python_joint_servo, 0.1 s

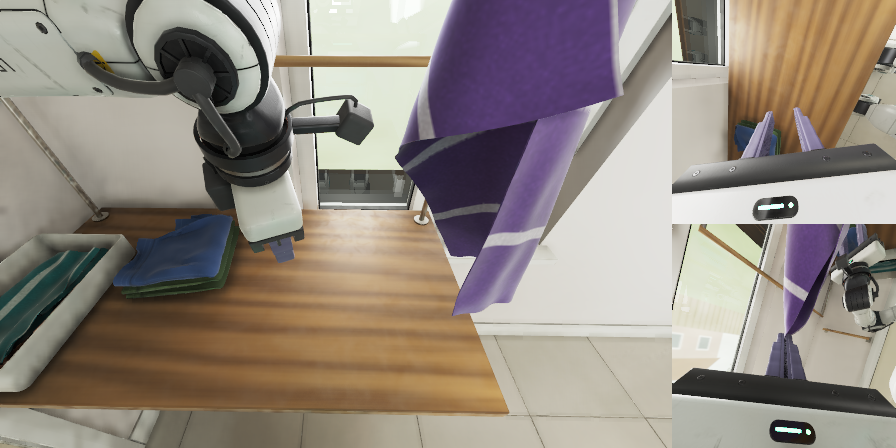R joints 152 61 -79 108 -62 66 19, 363 -134 610, 71 65 -27, -70 70 -14, 2. L joints 115 27 -89 118 -84 95 20, 407 79 211, 34 6 -94, -88 -33 -34, 38. Torso joints 273. Base. Head 0 42. Camera 154 0 468, 74 0 -67, 0 -100 0
right.servo_j([2.645, 1.070, -1.382, 1.882, -1.088, 1.160, 0.326])
right.gripper.move(0.002)
left.servo_j([2.016, 0.470, -1.546, 2.052, -1.460, 1.651, 0.353])
left.gripper.move(0.038)
torso.move(0.273)
base.move(0.000, 0.000, 0.000)
head.move(0.000, 0.734)

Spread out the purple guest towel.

right.servo_j([2.646, 1.068, -1.383, 1.883, -1.089, 1.160, 0.329])
right.gripper.move(0.000)
left.servo_j([2.015, 0.475, -1.546, 2.056, -1.461, 1.650, 0.351])
base.move(0.002, 0.000, -0.021)
head.move(-0.002, 0.733)
